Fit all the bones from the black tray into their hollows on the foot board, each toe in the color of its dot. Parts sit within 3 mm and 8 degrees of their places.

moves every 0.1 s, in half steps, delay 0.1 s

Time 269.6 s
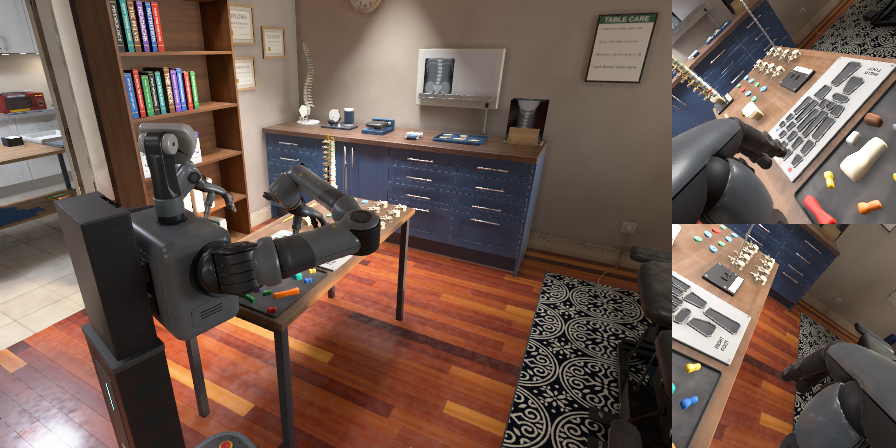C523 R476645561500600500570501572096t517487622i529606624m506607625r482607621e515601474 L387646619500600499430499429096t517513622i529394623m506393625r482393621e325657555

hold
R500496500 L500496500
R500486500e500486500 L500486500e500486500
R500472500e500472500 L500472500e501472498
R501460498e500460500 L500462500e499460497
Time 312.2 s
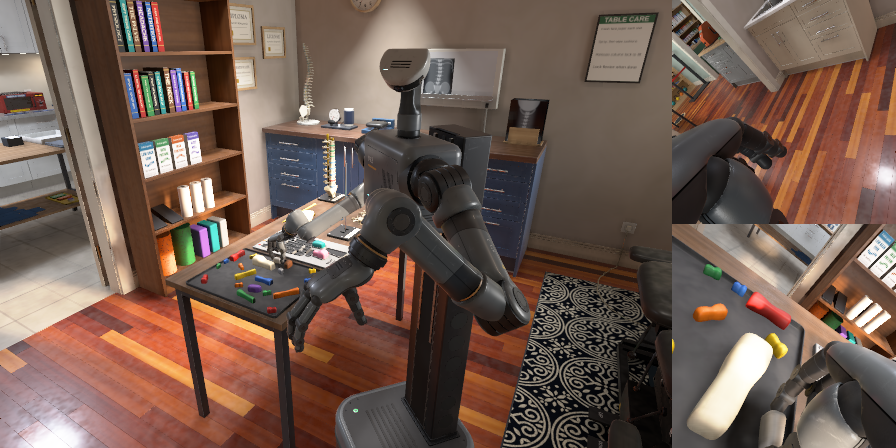C523 R438702633497600501422497563017t516521624i525565625m506543574r487540566e541621637 L498609394501600500595499531096t517513622i529394623m506393625r482393621e583620423

Rm500500497r500500497
R500498500t502514497i499487496m500500497r500500497
R502492501m500500497r500500497
R503484504m500500497r500500497
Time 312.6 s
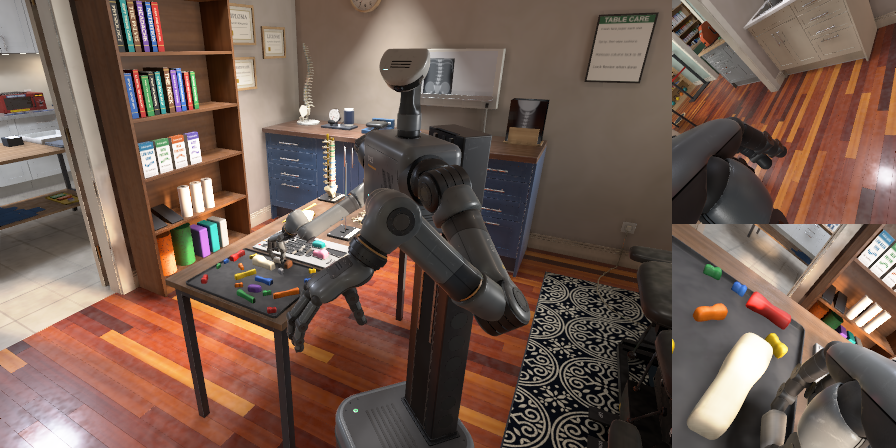C523 R439701633497600501423497563016t515522623i525565625m506544570r487540562e541621637 L498609394501600500595499531096t517513622i529394623m506393625r482393621e583620423

R511476510t503509499i499491498m500500497r500500497
R523472522500502500500t503505500i500494499m500500497
R541474538r500501498e538462518
R559482553500504500500t502506499m500501498e549456517
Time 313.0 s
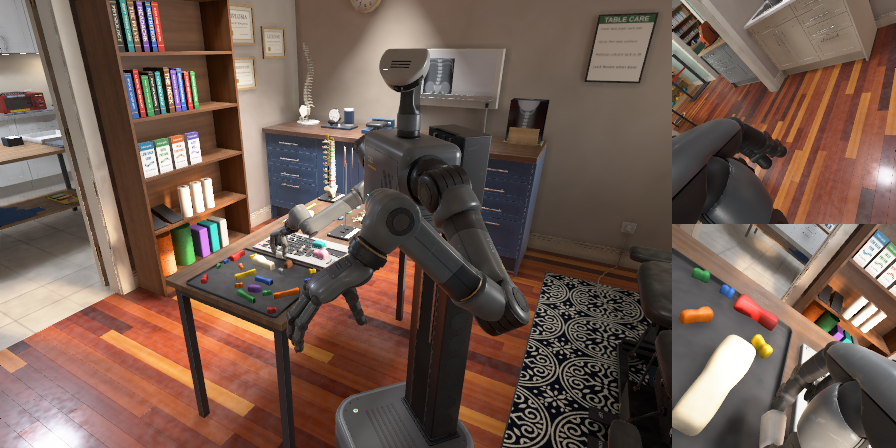C523 R444696637497600501423497564017t517521624i525565625m506544566r487540559e546616640 L498609394501600500595499531096t517513622i529394623m506393625r482393621e583620423

R572492567m500501499r500502500e562454510
R581498575500504500500e565454503
R579500574500504500500e561456499
R570500566502504501500t501508499i499492498e552464494
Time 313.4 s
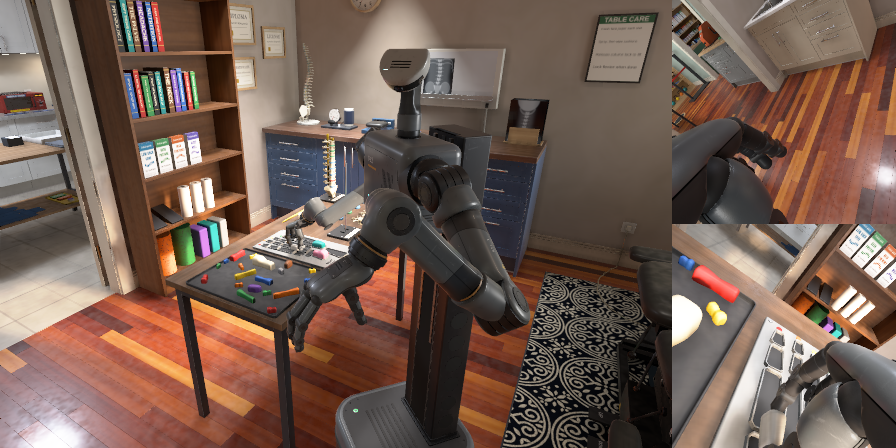C523 R460694653497600501425497566017t517521624i525565625m506545565r487542559e560606642 L498609394501600500595499531096t517513622i529394623m506393625r482393621e583620423

R554506549502504501500r500500499
R537512534t501510498i499491497m500500499
R518510518501502498500t502510498r500500498
Rt502508499i499493498
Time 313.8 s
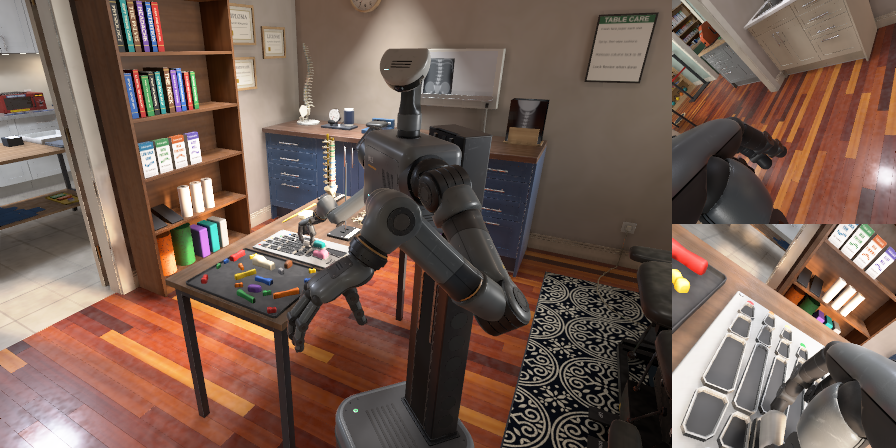C523 R469696661497600502426497568017t516521624i525565625m506545564r487542558e565603640 L498609394501600500595499531096t517513622i529394623m506393625r482393621e583620423

R500500500t502506499i499494498
Rm500500501r500500501
hold
Re514528476
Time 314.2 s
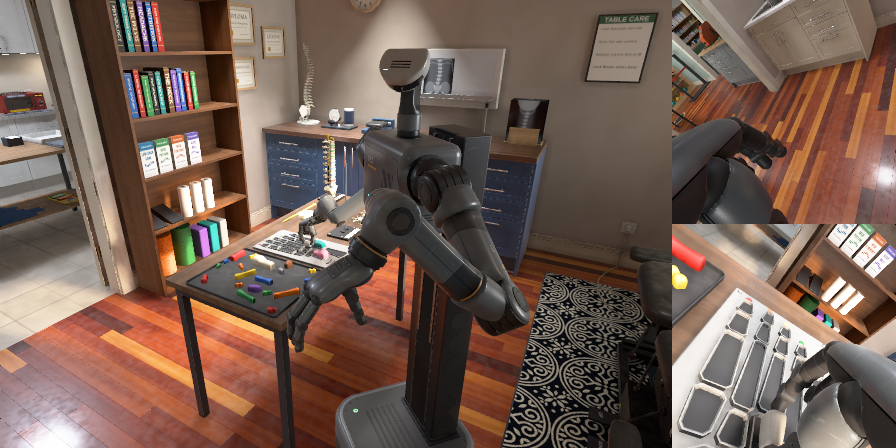C523 R469696661498600502427497568017t517521624i525565625m506545565r487542557e565603640 L498609394501600500595499531096t517513622i529394623m506393625r482393621e583620423

Re527556449
R500500500e525566436
Re518566431
Rt501508499m500500501r500500501e510568425
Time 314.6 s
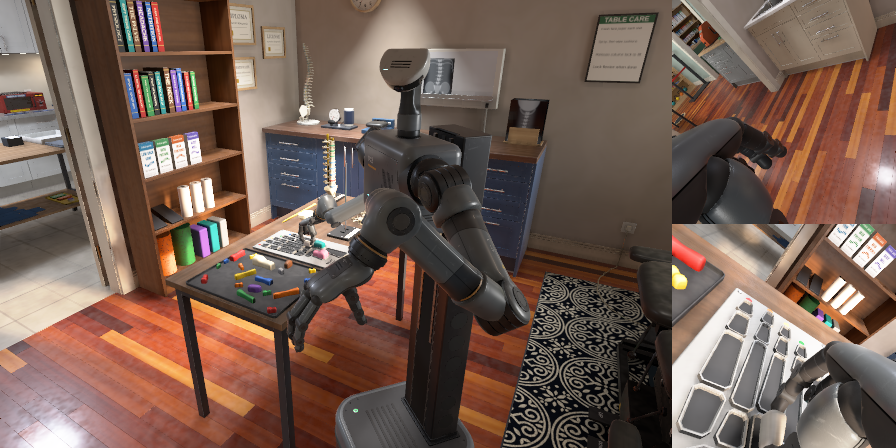C523 R468696661497600502426497568017t517521624i525565624m506545565r487542558e570616628 L498609394501600500595499531096t517513622i529394623m506393625r482393621e583620423

Re503566421
Re495564420
R502502501t502509499i499492498m500500499r500500499e485560417
Rt502510499i499491498e476556417
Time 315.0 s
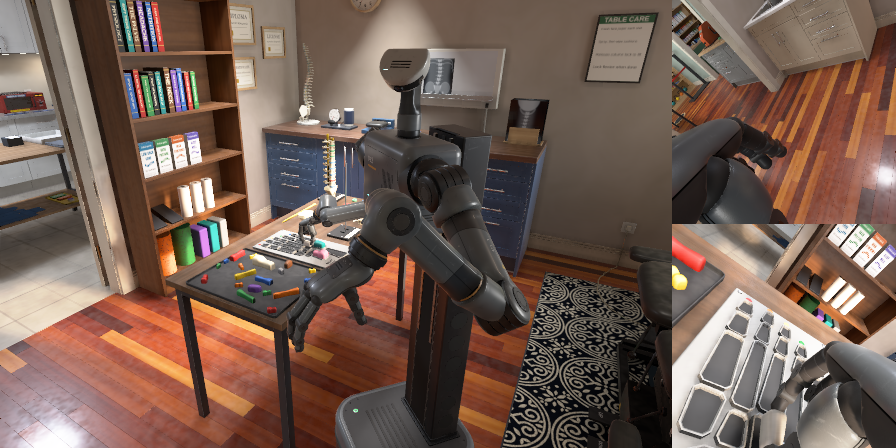C523 R468696661497600502426497568017t516521624i525565625m506545566r487542559e569629611 L498609394501600500595499531096t517513622i529394623m506393625r482393621e583620423

Rt502508499i499492498m500500498e468554415
Rt502509498i499490497r500501499e460548418
Rt502511498i499489497e451542418
R501500498t502512497i499488496e449534426
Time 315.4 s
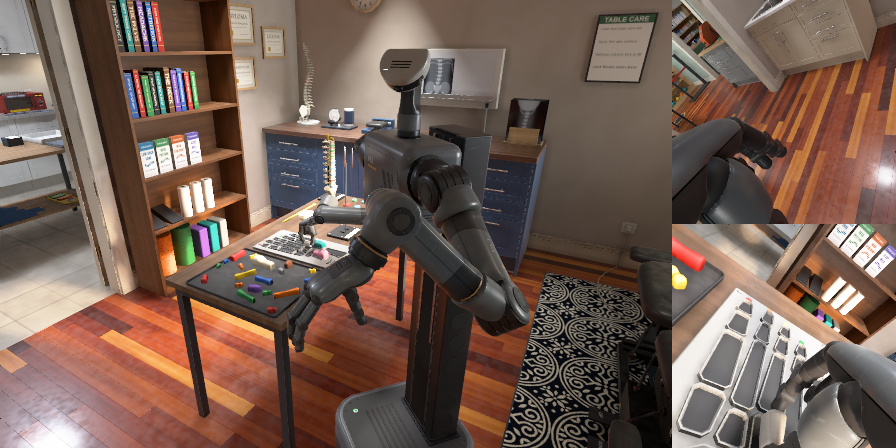C523 R468696661497600502426497568017t516522624i525565625m506545564r486543557e560640593 L498609394501600500595499531096t517513622i529394623m506393625r482393621e583620423

R501502498t502512498i499489497e465522454
Rt502510498i499490497r500500499e486508484
Rt502506499i499494498
Rr500499500
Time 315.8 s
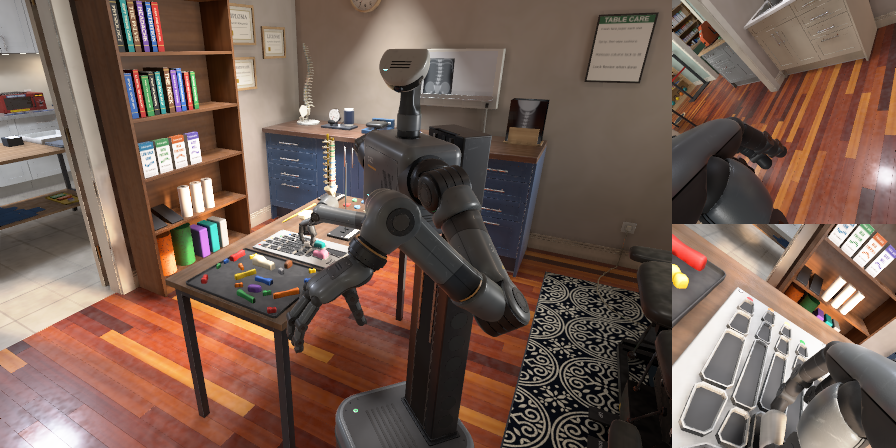C523 R469696661497600502426497568017t516521624i525565625m506545564r486543556e556643587 L498609394501600500595499531096t517513622i529394623m506393625r482393621e583620423

Ri499494499m500500501r500499501
Rr500499502
R496502500500502500500e501500507
R496504500500504500500e502498510
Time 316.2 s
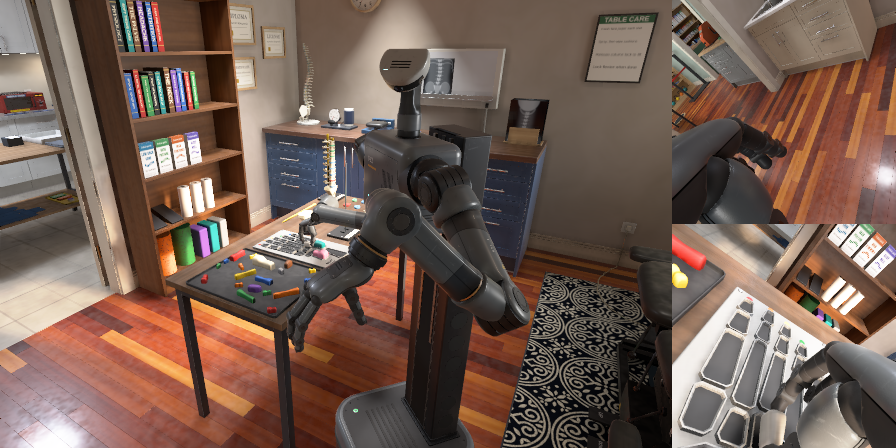C523 R468696661497600502427497568017t517521624i525565625m506545565r487542558e556643587 L498609394501600500595499531096t517513622i529394623m506393625r482393621e583620423

R497508501e505496512
R500512500e507496512
R500512500e507496512
R500510500e505496512
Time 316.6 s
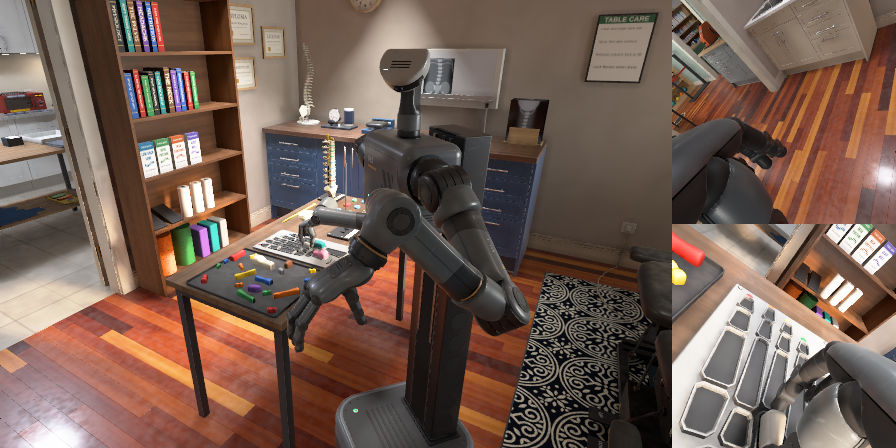C523 R468698661497600502428497569017t517521623i525565625m506545565r487542558e557642590 L498609394501600500595499531096t517513622i529394623m506393625r482393621e583620423

R500506500
hold
hold
Rt501504500i500496499m500500501
Rt500501500i500499500m500500501e508496511
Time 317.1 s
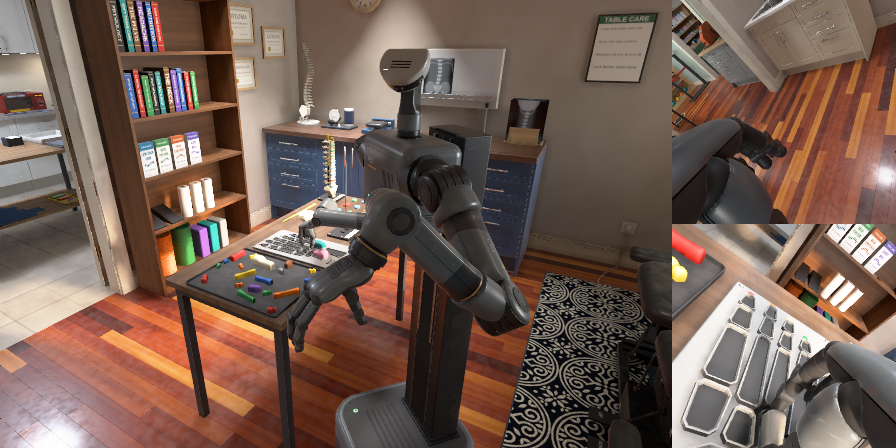C523 R468699661497600502428497569017t517521624i525565625m506545565r487542558e558641590 L498609394501600500595499531096t517513622i529394623m506393625r482393621e583620423

Rt500499500i500501500m500500499e512492517
Rt500499500i500502500m500500499
Rt500498500i500502500e505496509
Rt500497500i500503500
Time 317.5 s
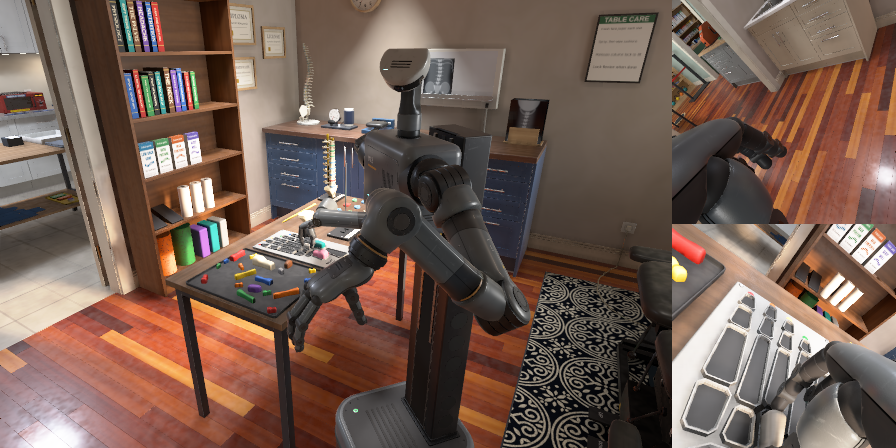C523 R468699661497600502428497569020t517519624i525567625m506545565r487542558e560640593 L498609394501600500595499531096t517513622i529394623m506393625r482393621e583620423

R500492500t500495500i501507500m500499503r500499502e508496511
R497482496t500498500m500500506r500499505e513492515
R493476488t500501500m500499507r500499506e516488517
R488476474500498500500m500500506r500499505e518486518
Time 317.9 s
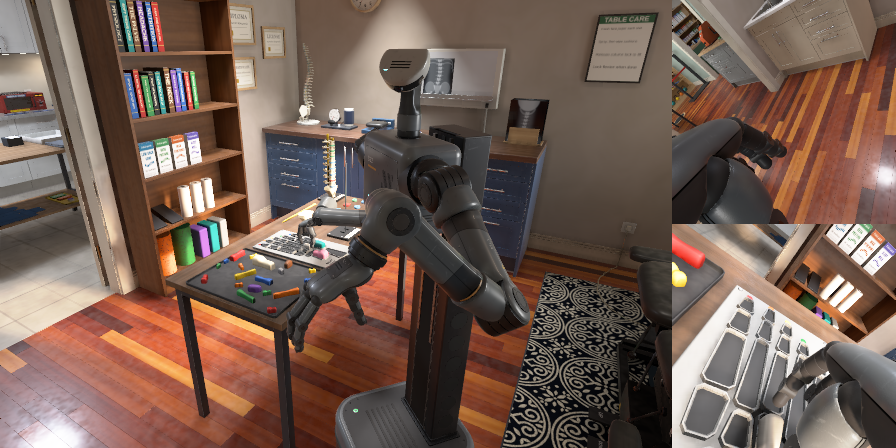C523 R467696660497600502428497569026t516516624i526574625m506544570r487541563e562639596 L498609394501600500595499531096t517513622i529394623m506393625r482393621e583620423

R476482448500496500500t500502500m500500504r500499504e520484523
R467492426500494500500m500500503e517484528
R459498411499492502500e511484537
R454500399497492501500m500500501e501484547
